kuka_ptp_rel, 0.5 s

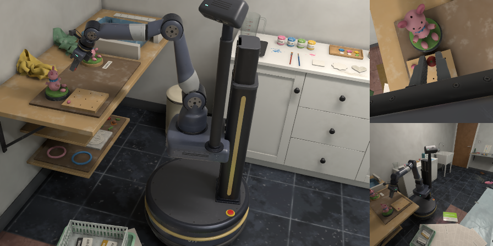R joints -8 23 66 -10 62 20, 618 49 170, 49 -8 -87, -15 -99 0, 18. Torso joints 292. Base. Camera -22 1722 1095, 6 -82 -57, -99 -10 5

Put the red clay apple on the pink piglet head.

PTP_REL {A1 -2.86, A2 16.92, A3 -30.81, A4 -9.03, A5 18.92, A6 18.57}
GRIP(14.8)
